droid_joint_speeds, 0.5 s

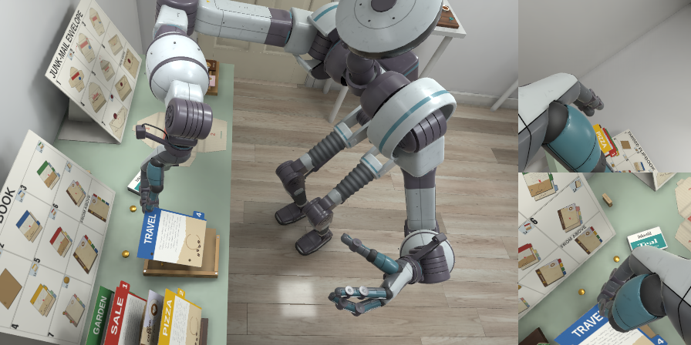R joints 135 27 -90 100 -102 84 -3, 813 61 967, 41 62 -67, 7 -75 -66, 0, tips 26 67 146, 30 81 156, 5 84 156. L joints 17 23 50 142 81 -44 63, 515 418 1033, 65 -76 8, -75 -65 -13, 119, tips 21 13 152, 30 -130 154, 6 -130 154. Torso joints 281. Base. Camera 928 509 1773, -41 -42 -81, -84 52 15

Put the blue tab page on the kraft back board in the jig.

[-0.17, 0.05, 0.13, -0.24, 0.58, 0.15, -0.12, 1.00, -0.004, -0.003, 0.000, 0.000, 0.000, 0.000, 0.000, 0.000, 0.000, 0.00, 0.00, 0.00, 0.00, 0.00, 0.00, 0.00, 0.00, 0.000, 0.000, 0.000, 0.000, 0.000, 0.000, 0.000, 0.000, 0.000, 0.000, 0.000, 0.000, 0.000]
